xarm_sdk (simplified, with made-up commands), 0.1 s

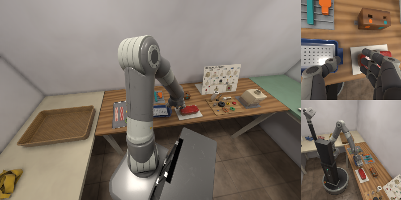R 44 -507 112, -1 -41 -91, -85 -48 22, 60, tips 0 -43 176, 30 41 178, 0 41 178, -30 41 178. Base. Head -62 48. Camera -24 87 802, 31 -59 -74, -88 -47 0
arm.set_servo_cartesian([43.5, -507.0, 111.9, 166.4, -19.8, -55.5])
arm.set_gripper_position(338)
arm.move_thumb(0.0, -43.0, 175.5)
arm.move_index(30.3, 40.9, 178.1)
arm.move_middle(0.0, 40.8, 178.0)
arm.move_ring(-30.3, 41.3, 178.1)
base.move(0.0, 0.0, 0.0)
head.move(-62.1, 47.9)

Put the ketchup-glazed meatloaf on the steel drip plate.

arm.set_servo_cartesian([30.7, -515.1, 111.8, 169.0, -21.9, -65.0])
arm.set_gripper_position(341)
arm.move_thumb(0.0, -42.5, 175.7)
arm.move_index(30.3, 40.6, 178.2)
arm.move_middle(0.0, 40.5, 178.1)
arm.move_ring(-30.3, 41.9, 178.2)
